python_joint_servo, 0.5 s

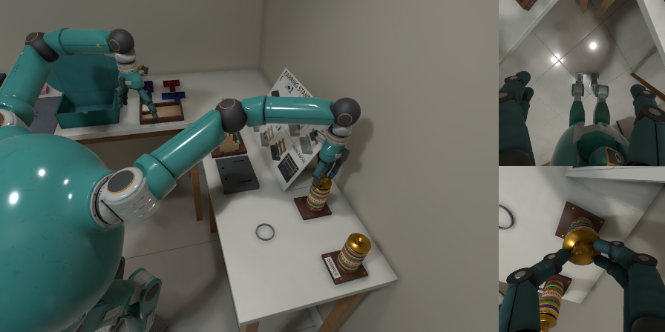R joints 130 39 94 67 81 101 121, 483 -604 150, 1 0 -100, 94 -35 1, 30, tips 0 -24 145, 12 23 146, -12 23 147. L joints 135 60 -71 107 -66 99 -9, 439 80 190, 0 0 -100, 0 -100 0, 126, tips 0 75 145, 12 -74 147, -12 -74 147. Torso joints 341. Base. Camera -178 -640 758, 67 29 -69, 45 -89 6
right.servo_j([2.262, 0.687, 1.646, 1.165, 1.414, 1.757, 2.113])
right.gripper.move(0.030)
right.move_thumb(0.000, -0.024, 0.145)
right.move_index(0.012, 0.023, 0.146)
right.move_middle(-0.012, 0.023, 0.147)
left.servo_j([2.358, 1.039, -1.246, 1.873, -1.145, 1.724, -0.159])
left.gripper.move(0.126)
left.move_thumb(0.000, 0.075, 0.145)
left.move_index(0.012, -0.074, 0.147)
left.move_middle(-0.012, -0.074, 0.147)
torso.move(0.341)
base.move(0.000, 0.000, 0.000)

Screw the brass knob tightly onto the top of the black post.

right.servo_j([2.310, 0.713, 1.707, 1.134, 1.344, 1.721, 1.015])
right.gripper.move(0.031)
left.servo_j([2.360, 1.039, -1.246, 1.873, -1.145, 1.726, -0.159])
